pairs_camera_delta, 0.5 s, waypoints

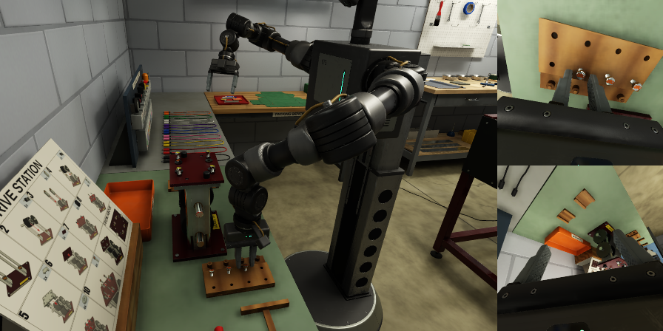R -119 -321 1284, -18 98 -3, 95 17 -26, 100. L -10 262 826, -4 90 43, -97 7 -23, 26. Camera 1394, 4 -90 -43

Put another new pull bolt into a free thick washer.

R: position x=+0 y=+0 z=+1 rotation rx=+0.0 ry=-0.1 rz=+0.0 | L: position x=+0 y=+0 z=+0 rotation rx=-0.1 ry=+0.2 rz=-0.1 grip=-23
